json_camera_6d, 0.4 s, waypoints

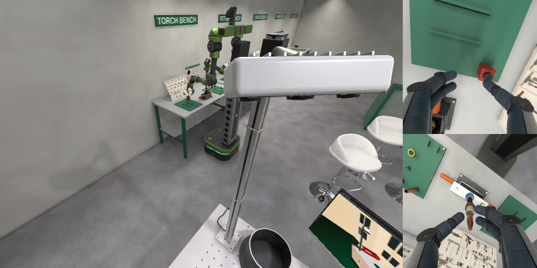R 80 -820 2423, 0 81 59, -2 59 -81, 18, tips 0 -19 146, 12 17 147, -12 17 147. L -157 -586 2405, 0 81 59, -85 -31 42, 47, tips 0 32 146, 12 -32 146, -12 -31 146. Base. Camera 1866, 1 -81 -59
{"right": {"position": [0.080, -0.820, 2.423], "rotation": [1.000, 0.015, -0.013, -0.019, 0.589, -0.808], "gripper": 0.018, "thumb": [0.000, -0.019, 0.146], "index": [0.012, 0.017, 0.147], "middle": [-0.012, 0.017, 0.147]}, "left": {"position": [-0.157, -0.586, 2.405], "rotation": [-0.525, 0.504, -0.686, -0.851, -0.313, 0.422], "gripper": 0.047, "thumb": [0.000, 0.032, 0.146], "index": [0.012, -0.032, 0.146], "middle": [-0.012, -0.031, 0.146]}, "base": [0.000, 0.000, 0.000]}

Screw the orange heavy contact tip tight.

{"right": {"position": [0.080, -0.823, 2.426], "rotation": [0.643, -0.448, 0.622, 0.766, 0.384, -0.515], "gripper": 0.019, "thumb": [0.000, -0.019, 0.146], "index": [0.012, 0.017, 0.147], "middle": [-0.012, 0.017, 0.147]}, "left": {"position": [-0.157, -0.587, 2.405], "rotation": [-0.525, 0.503, -0.687, -0.851, -0.313, 0.421], "gripper": 0.047, "thumb": [0.000, 0.032, 0.145], "index": [0.012, -0.031, 0.146], "middle": [-0.012, -0.031, 0.146]}, "base": [0.000, 0.000, 0.000]}
